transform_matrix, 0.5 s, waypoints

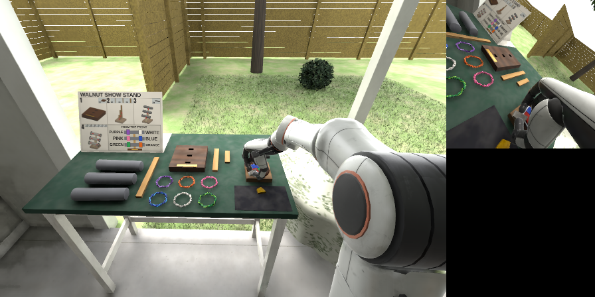R 651 67 56, -1 1 -100, 88 47 0, 6, tips 25 46 155, 26 83 157, 9 64 89, -15 61 79, -31 59 72. Base. Camera 29 160 618, 81 4 -58, 5 -100 0
matrix: -0.470 0.882 -0.007 0.651 0.882 0.470 0.014 0.067 0.016 0.000 -1.000 0.056; gripper: 0.006; thumb: 0.025 0.046 0.155; index: 0.026 0.083 0.157; middle: 0.009 0.064 0.089; ring: -0.015 0.061 0.079; little: -0.031 0.059 0.072
base: 0.000 0.000 0.000

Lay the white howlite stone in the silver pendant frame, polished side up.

matrix: 0.022 1.000 -0.001 0.678 1.000 -0.022 0.000 0.053 0.000 -0.001 -1.000 0.055; gripper: 0.000; thumb: 0.026 0.056 0.151; index: 0.028 0.074 0.153; middle: 0.009 0.063 0.090; ring: -0.014 0.061 0.079; little: -0.030 0.059 0.072
